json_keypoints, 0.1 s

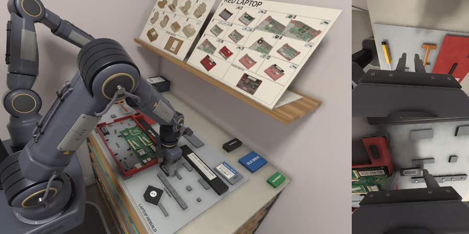R 454 -215 35, 0 0 -100, 2 -100 0, 68. L 420 363 103, 0 0 -100, 100 1 0, 22. Base. Camera 134 -632 620, 53 64 -55, 81 -58 10
{"right": {"points": [454.0, -215.5, 154.8, 452.6, -171.2, 34.9, 454.5, -259.4, 34.7]}, "left": {"points": [419.6, 362.3, 223.3, 440.5, 362.9, 103.3, 398.7, 362.4, 103.3]}, "base": [0.0, 0.0, 0.000]}

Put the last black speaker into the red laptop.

{"right": {"points": [454.0, -215.9, 145.2, 452.8, -171.7, 25.3, 454.7, -259.9, 25.1]}, "left": {"points": [419.5, 362.4, 223.6, 440.4, 362.9, 103.6, 398.6, 362.5, 103.6]}, "base": [0.0, -0.1, 0.000]}
